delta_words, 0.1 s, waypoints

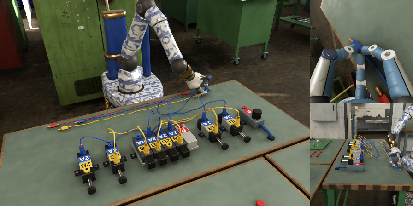R 243 686 1220, 58 73 36, -61 68 -40, 9, tips 0 -17 147, 10 4 145, -10 3 145. Base. Camera 701, -2 53 85, 100 3 0

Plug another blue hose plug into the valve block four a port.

R right 0 tipaway 0 close 9t500500499i492499496m508500496 B500500500
